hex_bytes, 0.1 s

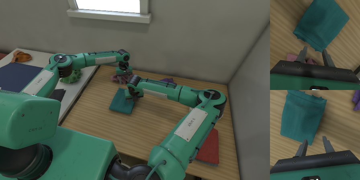R -51 770 547, -10 98 16, 97 7 21, 49. L -117 767 714, -5 98 -21, -98 -9 -18, 49. Base. Camera 871, -4 77 64, 100 5 0

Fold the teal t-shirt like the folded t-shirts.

7DC7E68077F480F8798E98347D08107DB7F387C8EC800800800
